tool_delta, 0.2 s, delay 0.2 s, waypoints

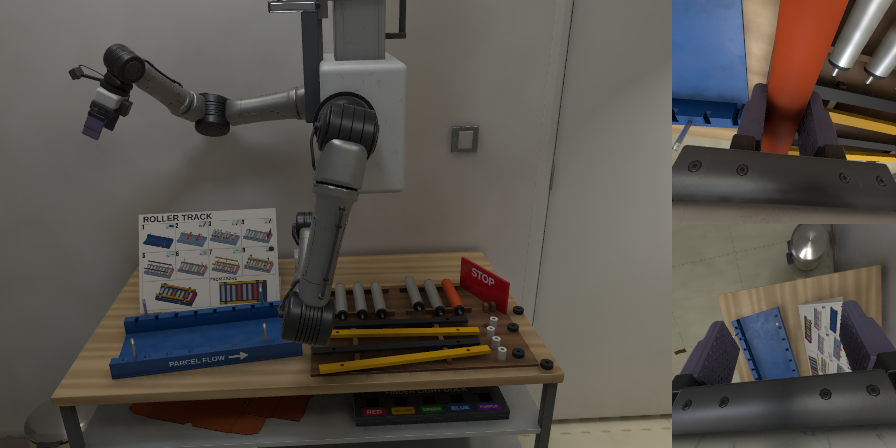R -590 270 1340, -50 87 -2, -3 0 100, 94. L -73 688 1266, 1 100 0, 99 -1 10, 30. Base. Camera 810, -1 37 93, 100 3 0

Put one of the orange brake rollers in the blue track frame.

R500500501 L488449492500500506494 B500500500
